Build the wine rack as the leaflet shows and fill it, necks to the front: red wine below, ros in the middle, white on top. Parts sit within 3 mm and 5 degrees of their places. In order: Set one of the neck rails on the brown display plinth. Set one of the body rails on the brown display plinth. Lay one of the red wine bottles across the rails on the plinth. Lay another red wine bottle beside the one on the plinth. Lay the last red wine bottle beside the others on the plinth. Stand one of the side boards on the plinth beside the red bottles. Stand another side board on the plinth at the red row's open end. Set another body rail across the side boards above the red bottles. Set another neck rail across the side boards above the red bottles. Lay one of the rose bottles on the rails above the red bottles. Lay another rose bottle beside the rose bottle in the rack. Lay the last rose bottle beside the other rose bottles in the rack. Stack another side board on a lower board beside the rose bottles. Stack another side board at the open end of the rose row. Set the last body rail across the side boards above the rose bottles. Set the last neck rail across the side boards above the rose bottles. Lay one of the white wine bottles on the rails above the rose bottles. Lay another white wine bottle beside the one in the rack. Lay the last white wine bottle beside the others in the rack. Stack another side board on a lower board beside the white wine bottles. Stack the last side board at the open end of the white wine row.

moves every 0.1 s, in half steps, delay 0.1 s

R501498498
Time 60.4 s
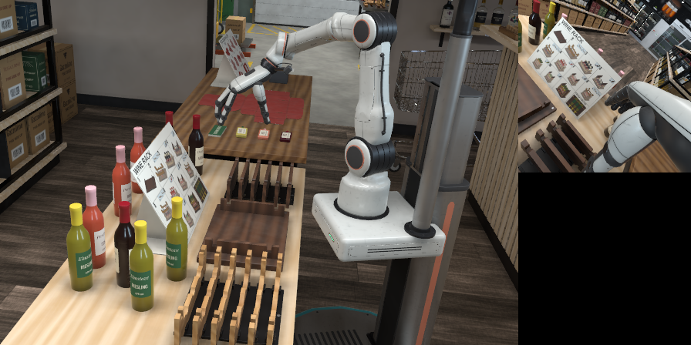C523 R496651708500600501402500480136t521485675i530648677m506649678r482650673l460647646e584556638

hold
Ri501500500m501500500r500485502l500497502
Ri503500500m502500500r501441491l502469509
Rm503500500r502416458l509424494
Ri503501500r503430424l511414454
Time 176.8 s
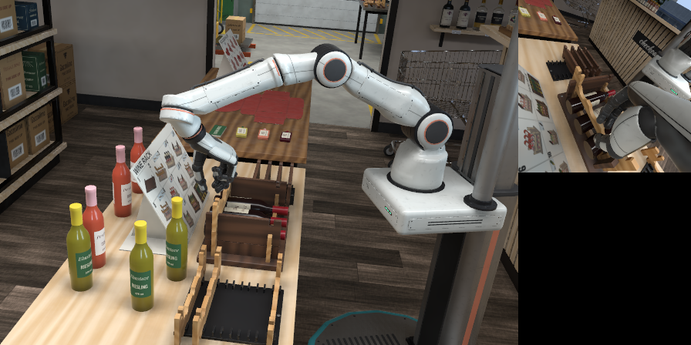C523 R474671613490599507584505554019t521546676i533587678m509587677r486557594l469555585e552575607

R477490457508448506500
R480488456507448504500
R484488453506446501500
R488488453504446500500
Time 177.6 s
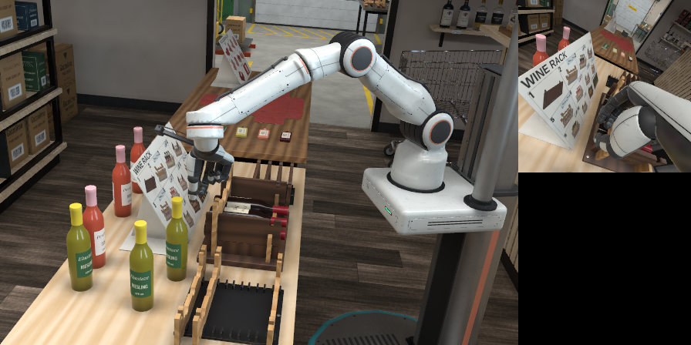C523 R466667592484599503516500599020t521546676i533587678m509587677r486557594l469555585e564563595

R518484444503446495500
R525484443503448495500
R529484441502448496500
R531486440502448496500
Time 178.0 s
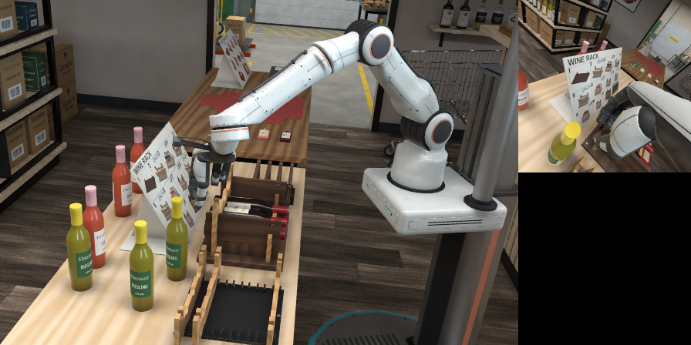C523 R470664579488599499475498597020t521546676i533587678m509587677r486557594l469555585e573555593

R531488440505448496500
R528494438505446496500
R523500435503448495500
R514510435503448495500
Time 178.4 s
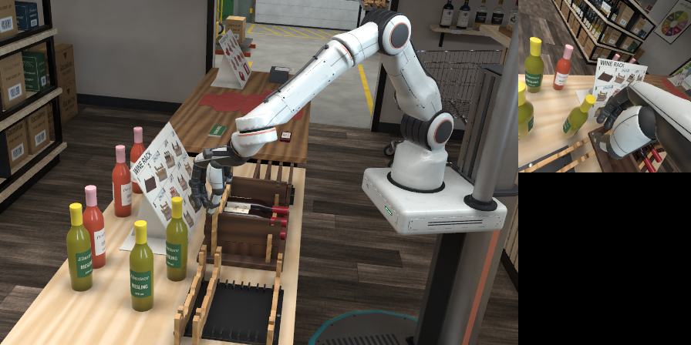C523 R477662564493600499437496578020t521546676i533587678m509587677r486557594l469555585e582548592

R503520434502446496500
R490532436502448496500
R480544435502448496500
R471562435501448498500
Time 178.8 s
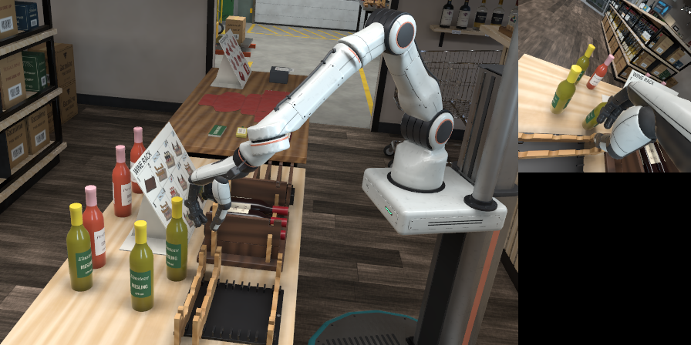C523 R478667549497600500412497547020t521546676i533587678m509587677r486557594l469555585e583549590

R468578440498452499500
R474584459497466501500
R483578480496482503500
R492558494495494504500
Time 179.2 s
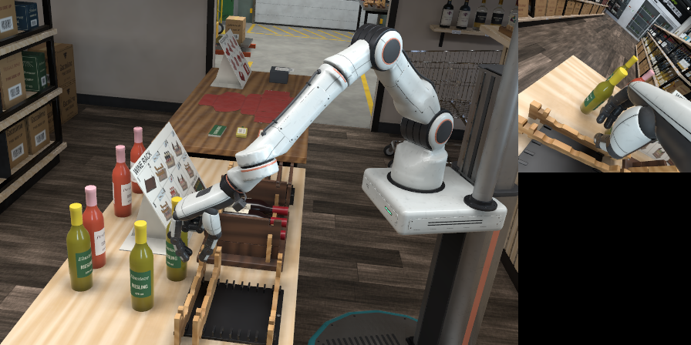C523 R472684536499600502401499513020t521546676i533587678m509587677r486557594l469555585e574558585

R496540503
R498520504
hold
hold
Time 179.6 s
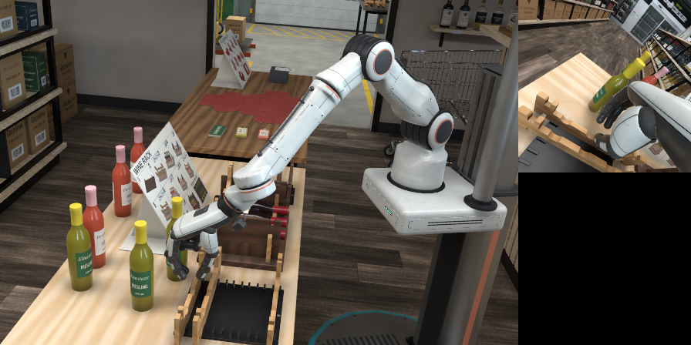C523 R471694535498600500401498510020t521546676i533587678m509587677r486557594l469555585e571563583

R500498504500500500500
hold
R501498503
hold
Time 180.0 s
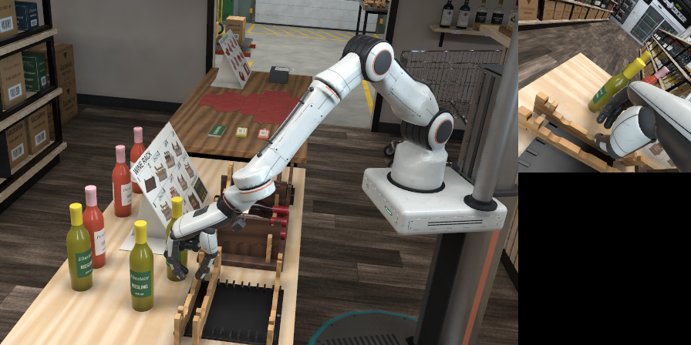C523 R471694535498600500401498510020t521546676i533587678m509587677r486557594l469555585e571564583

hold
R501496503
R500496504
hold
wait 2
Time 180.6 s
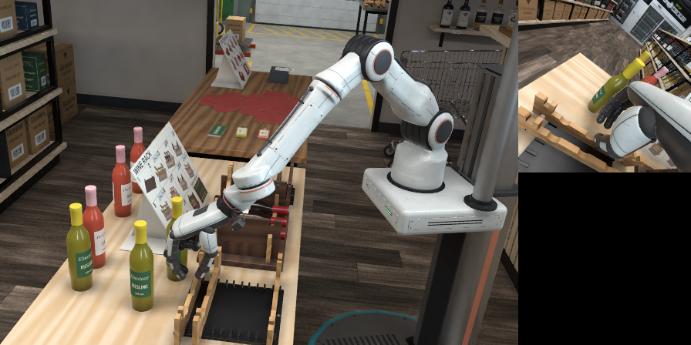C523 R470693535498600500401498510020t521546676i533587678m509587677r486557594l469555585e571563583

R504518500
R508538497
R507546495
R505538496499500502500
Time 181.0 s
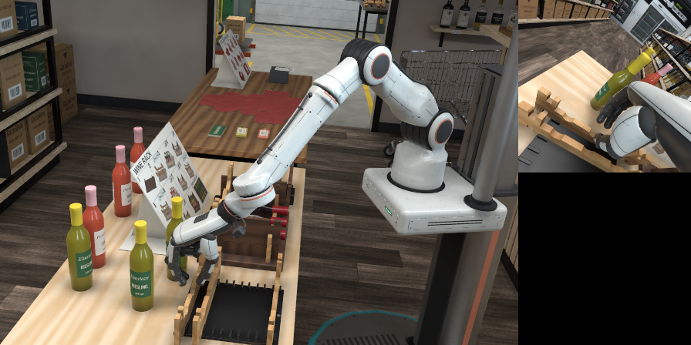C523 R471699535498600501401498510020t521546676i533587678m509587677r486557594l469555585e570566582

R504530500
R504524502t500501500i500498500m500499500
R502522501t500502500i500499500l501500499
R502520501t501509498i500496499m499496499r500501497l501501497
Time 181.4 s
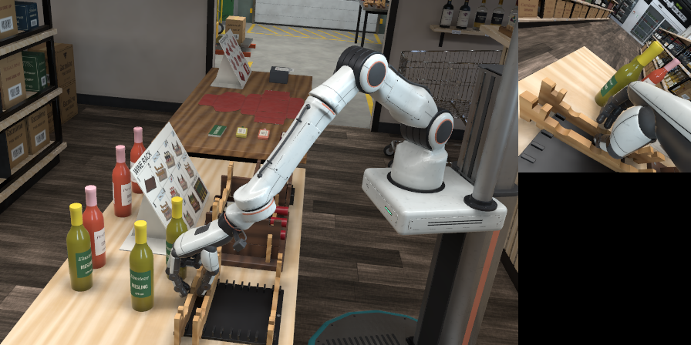C523 R472706534498600500401498510019t521547676i533587678m509586677r486557594l469555585e568570579

R501512503t500503500i500497500m500496500r500500501l501500500
Rt500502501i500497501m500496501r500500501l500500501
R501498503t499495502i500498501m500502501
Ri500495500
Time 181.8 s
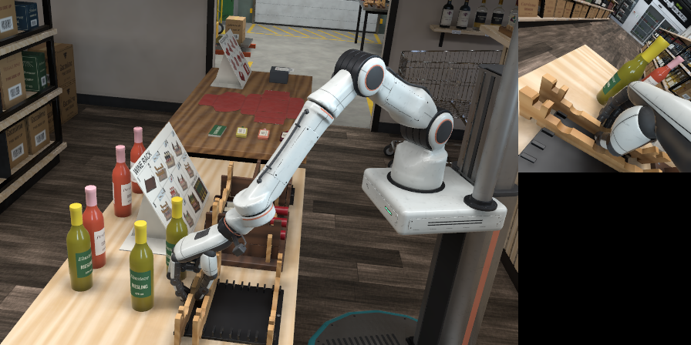C523 R472709534498600500401498510012t522550676i533583678m509583678r486557594l470556585e567572579

Rt500497500i500494500
Ri500494500
Rt501511497i499496498m500495498r500500499l500500499
Rt502527491i498489495m499488495r500500496l501500496
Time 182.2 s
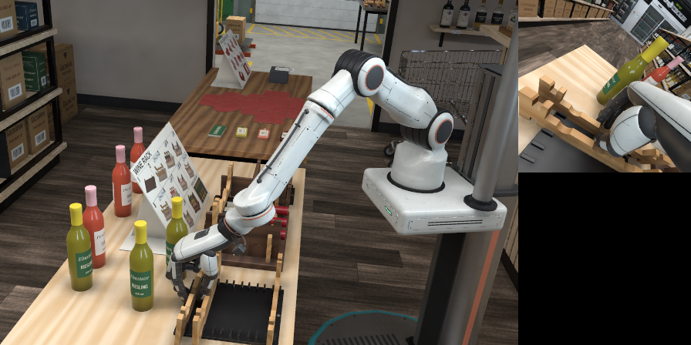C523 R471709534498600500401498510014t521547677i534579679m509586678r486557594l470556585e567572579

Rt504540484i496483492m499482492
R502494501t504538483i495478490m499484492r500500496l501501496
R502476501i495477490m499484492r500500496l501501496
R502458501t505536484r500500496
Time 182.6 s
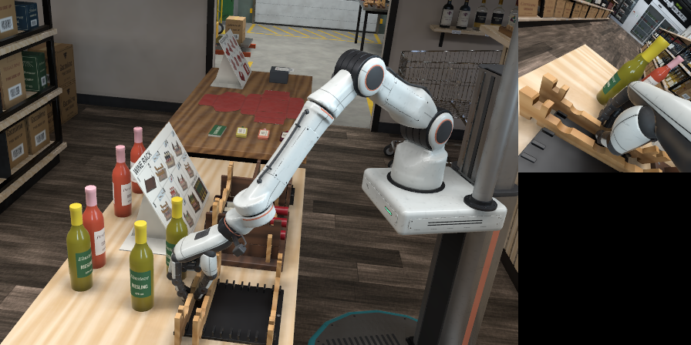C523 R472708534498600500401498510006t521554675i532580678m509581676r486557589l470556580e567572579

R502448501r500501496l501501497
R501442503r500501496l500501497
R501430507500502500500
R499418511500508500500r499501496l500501497
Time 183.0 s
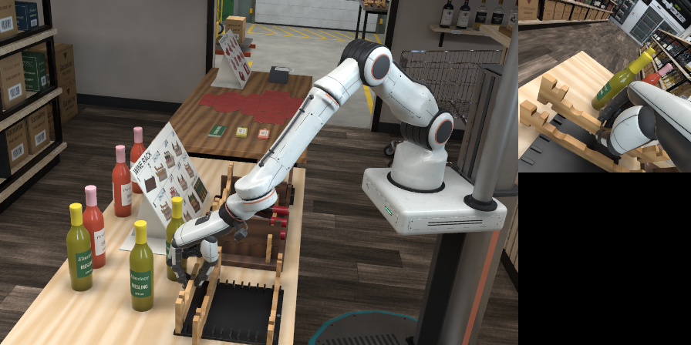C523 R472697534497600500401497511006t521554675i533580678m508581676r487558584l470558576e570566581

R499398524501522498500
R500386538503538499500
R508388549501548498500m500483492r500502498l500501498
R519402555501554498500
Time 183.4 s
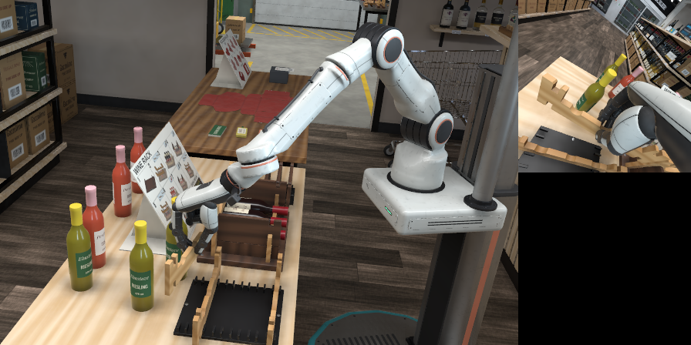C523 R471674540497600501405496531006t521554675i533580678m508581676r486558581l470558574e576556585

R529412560501556498500
R540420561499556497500r499502499
R548428568499556497500
R553436571501556498500
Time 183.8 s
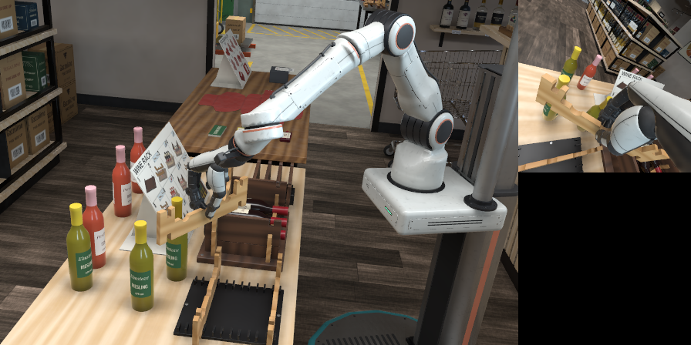C523 R478656553497600500426498567005t521554676i533580678m510581677r486561579l469559572e583549590

R558444575503558499500
R558454575502556501500
R554468573500556500500
R553478572501556498500
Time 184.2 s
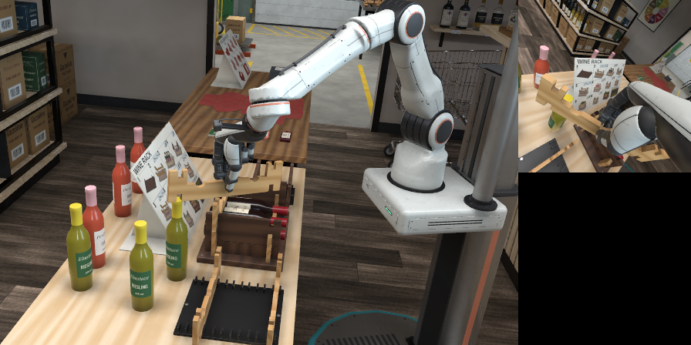C523 R490645569495600500461498592005t521554676i533580678m510581677r485561579l469559572e589543595

R549490571502556496500
R546498567500558496500
R544506563500558496500
R539512559500556496500
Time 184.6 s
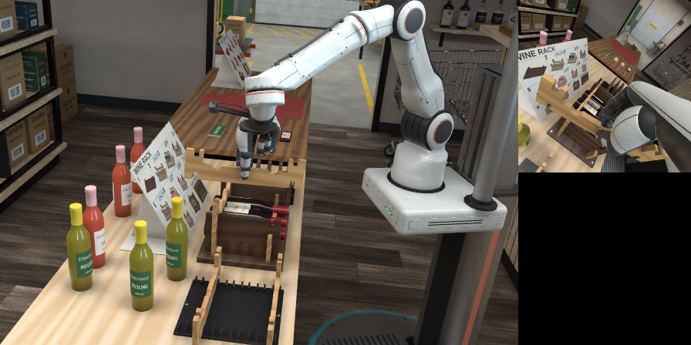C523 R500643583496600500503500600005t521554676i533580678m510581677r485561579l469559572e590541600

R538518558500558496500i496479491m497482491
R536520557501558494500
R536522552501556494500
R534524552502556496500
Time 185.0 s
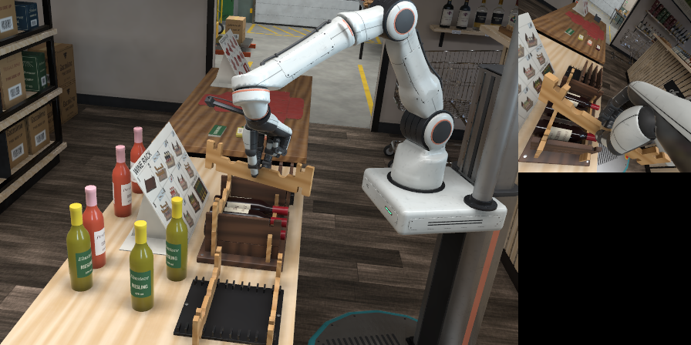C523 R509647595499600500544500590005t521554676i532580678m507580676r485561579l469559572e586542603

R532524551502556496500
R531522548499556497500
R530522547501556498500
R530524547501554498500
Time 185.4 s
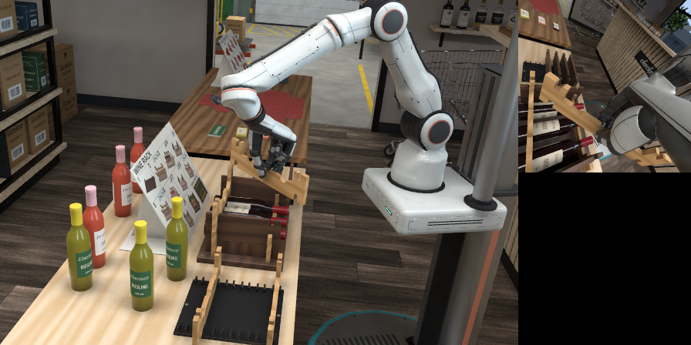C523 R515653606500600501578500562005t521554676i532580678m507580676r485561579l469559572e582543608

R529524544499554497500
R527522543498556499500
R523520542500554500500
R523522539500552500500
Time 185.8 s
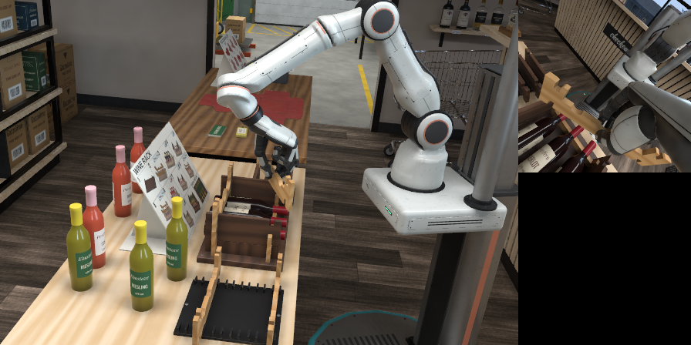C523 R521659615501600501597499524005t521554676i532580678m507580676r485561579l469559572e579544615

R519528533498546499500
R516532526498538499500
R510534516499524502500
R505532507
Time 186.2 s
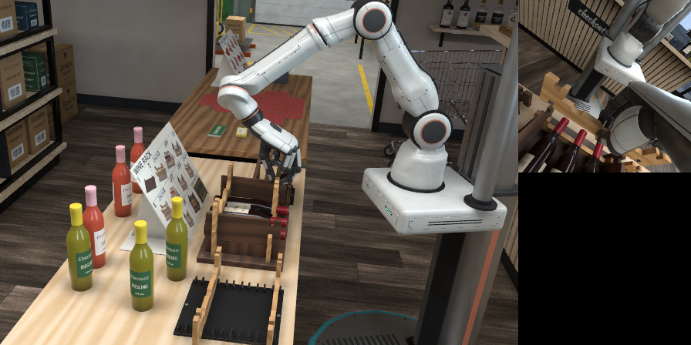C523 R524666622502600500600498491005t521554676i532580678m507580676r485561579l469559572e576545621

R504518502
hold
Rt504536484
R503498499
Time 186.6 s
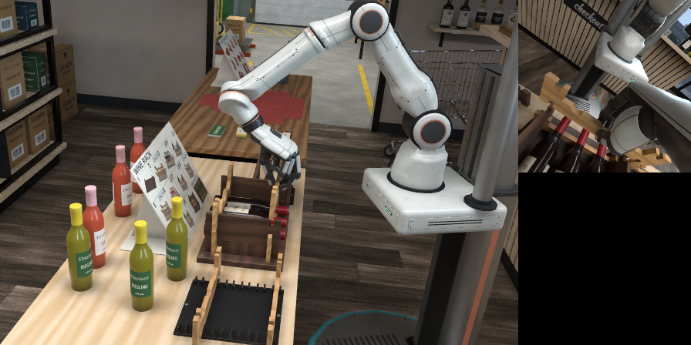C523 R524669622501600500599499490005t521554676i532580678m507580676r485561579l469559572e575546622

R500500500498500499500
R499510502496498498500
R497522505496496498500
R498526504
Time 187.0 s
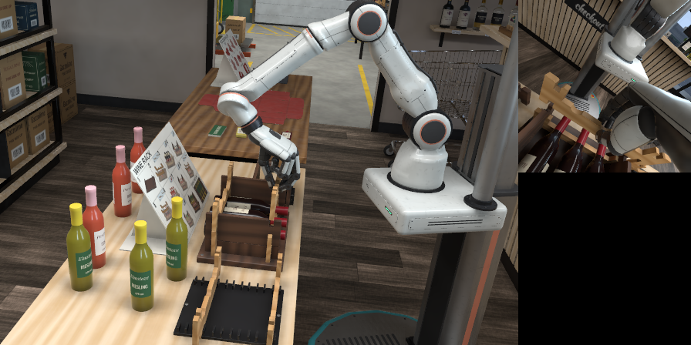C523 R524671622502600499600498491005t520554676i532580678m507580676r485561579l469559572e574547622

R499522502
R502520501
R504520502
R502520501
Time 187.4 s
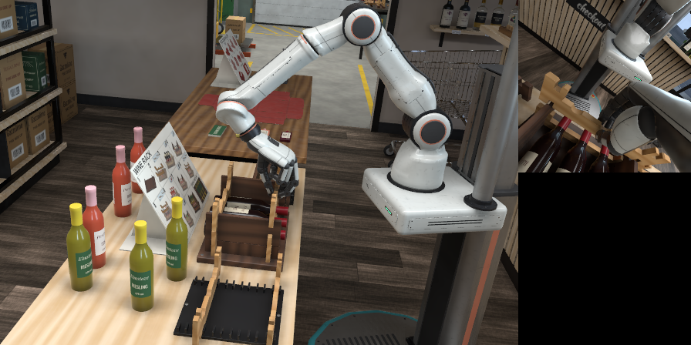C523 R524677622503600498600497492005t520554676i532580678m507580676r485561579l469559572e570550622

R502520501
R502520501
R502518501
R502518501
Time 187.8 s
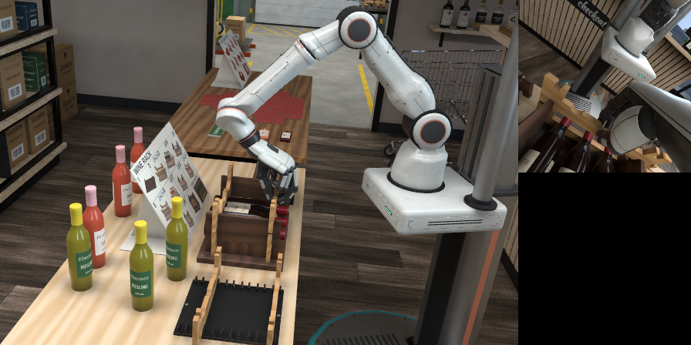C523 R524682622503600498600497491005t520554676i532580678m507580676r485561579l469559572e568552622

R502516501
R502508501
Rt503535485i498478491m500483491
hold
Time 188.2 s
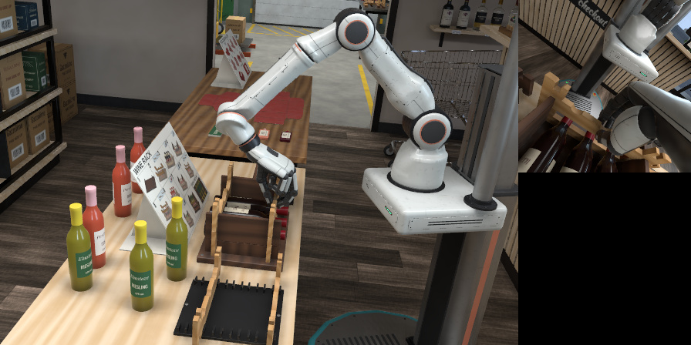C523 R524685622502600498600497492005t520554676i532580678m507580676r485561579l469559572e567553622

hold
R502502501t501519494i497489496m500491496
Rt499500500i498500500m499500500
Rt500499500i498501500m500501500
Rt500499500i499502500m500502500
Rt500499500i499502500m500502500
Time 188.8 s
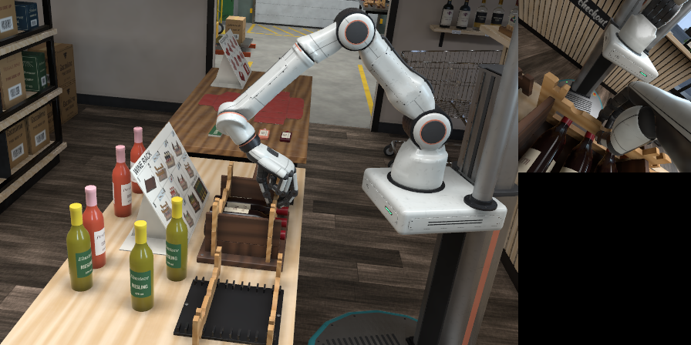C523 R524685622502600498600498491009t520551676i533581679m507581677r485561579l469559572e567553622

Rt500498500i499503500m500502500
Rt500494500i500506500m500506501r500498505l501498505
Rt501495500m501505501l500498505
Rm501503501r500497510l501497508
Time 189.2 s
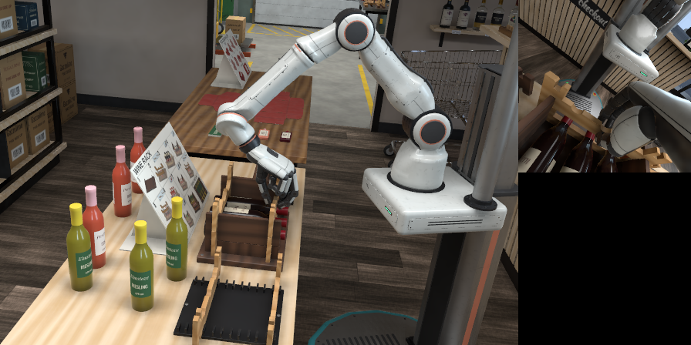C523 R524685622502600498600498492015t520549676i532585679m507585677r486561580l469559573e566553622

Rm501500500r500499506l500499505
R502490501i501500499m501500500r500500505l500500504
R502472501r500500503l501500502
R500458500500498500500t500494500i501505499m501506500r500499504l501500502
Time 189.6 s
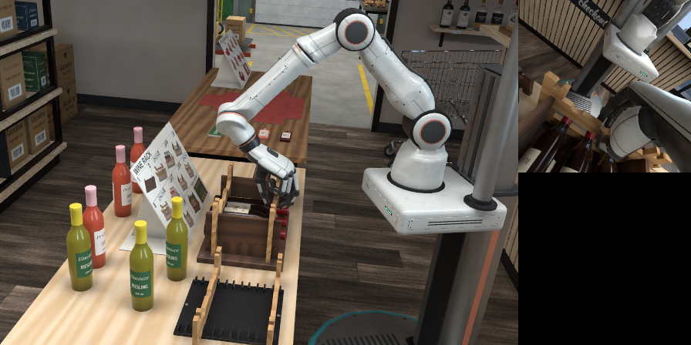C523 R524685622502600498600498492022t521545676i533588678m508588678r486558589l469556581e567553622

R497452501500496500500t500488500i500511500m500511500r500500503l501500502
R478450502503488504500t500484500i500516500m500516500r500499502l500500502
R453450505506474510500t500483500i500517500m500517500
R430452504508464515500t500483500i500516500m500517500l501499501
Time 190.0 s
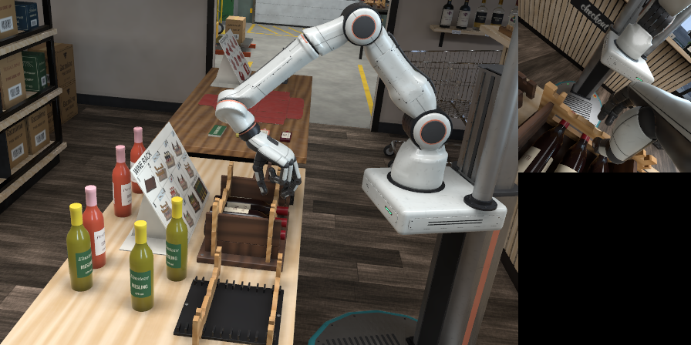C523 R521674623501600499600499496043t521534676i534599678m509599678r486558593l469556583e571549622

R416454506509458518500m500511500
R409454507510454519500
R407456506512454520500
R405456505514454521500
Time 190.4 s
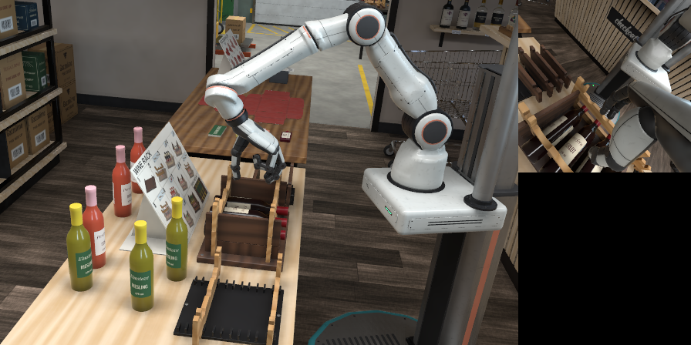C523 R503664624488599502596511527075t521518676i534614678m509615678r486557594l470555584e572549618

R405458505514454521500
R410462505512458520500
R423470505510464516500
R440476503510472512500
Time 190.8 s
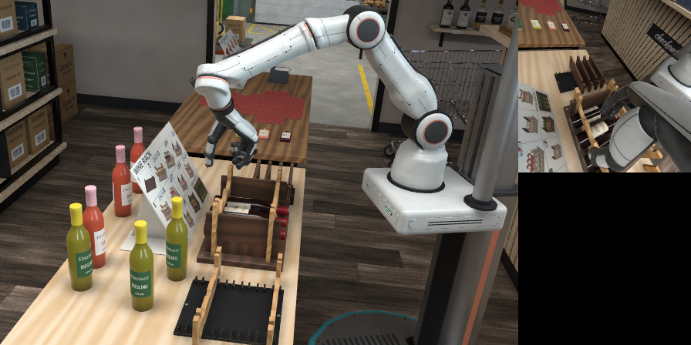C523 R481655625474596505579519558076t521518676i534615678m509615678r486557594l470555584e570550614

R458482503507480508500
R475490500503488506500
R490496502
hold
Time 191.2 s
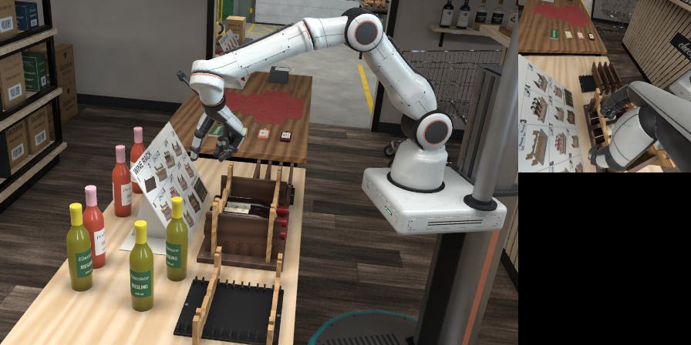C523 R471651626468595504568520571076t521518676i534615678m509615678r486557594l470555584e569552613

hold
hold
hold
B501501500
B504506500
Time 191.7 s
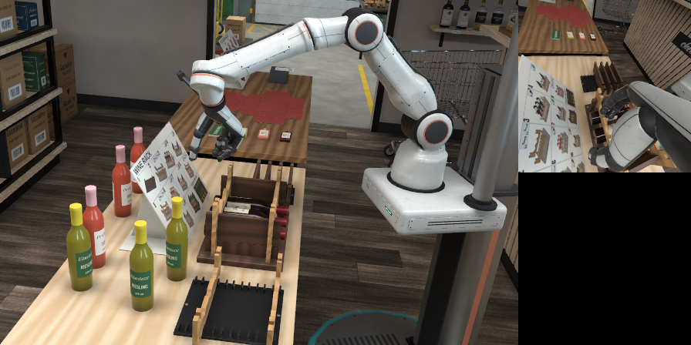C523 R471651626467594504567520571076t521518676i534615678m509615678r486557594l470555584e569552613

B511516500
B519528500
B525538500
B530545500
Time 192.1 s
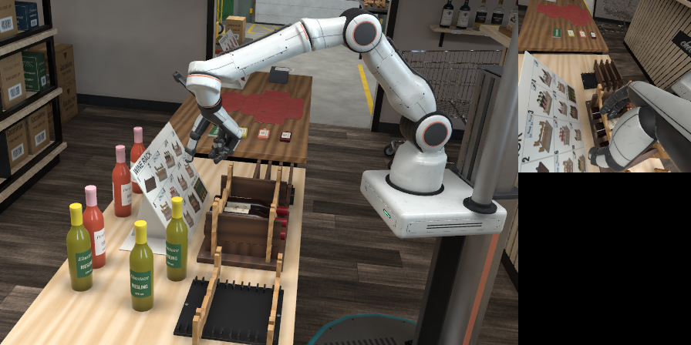C523 R468651619467594504567521571076t521518676i534615678m509615678r486557594l470555584e566552605

B532548500
B533549499
B531546499
B528541500
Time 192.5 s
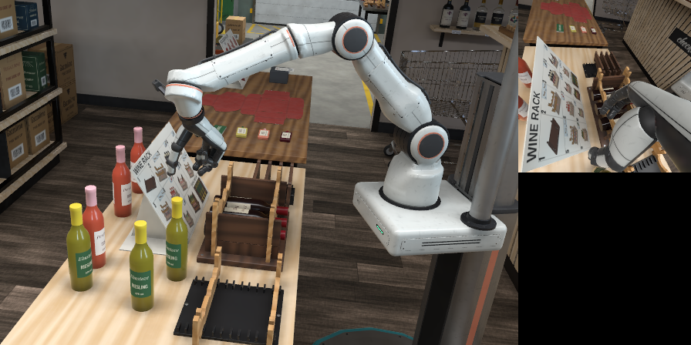C523 R458651595467594504568520571076t521518676i534615678m509615678r486557594l470555584e557552582

B522533500
B515522500
B507511500
hold
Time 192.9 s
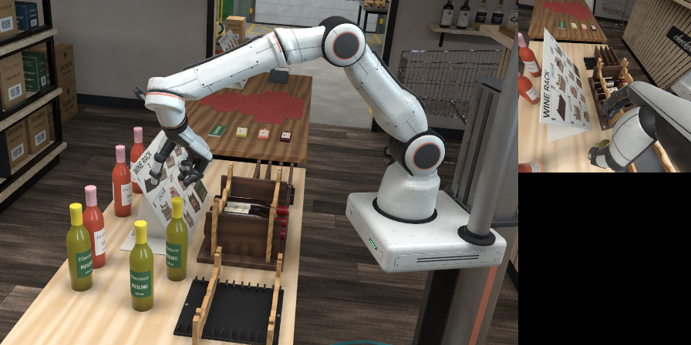C523 R451651578467594505568520571076t521518676i534615678m509615678r486557594l470555584e550551566

hold
hold
hold
R485494499504492502500
